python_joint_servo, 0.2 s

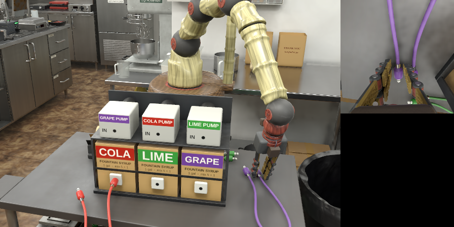R joints -40 42 25 74 6 57 11, 458 393 26, -30 -14 -94, 42 -91 0, 28. Torso joints 294. Base. Camera 1604 412 697, -89 -27 -38, -29 96 0
arm.servo_j([-0.700, 0.735, 0.436, 1.299, 0.105, 0.995, 0.195])
arm.gripper.move(0.028)
torso.move(0.294)
base.move(0.000, 0.000, 0.000)

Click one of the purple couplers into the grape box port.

arm.servo_j([-0.702, 0.740, 0.438, 1.297, 0.101, 0.987, 0.200])
arm.gripper.move(0.000)
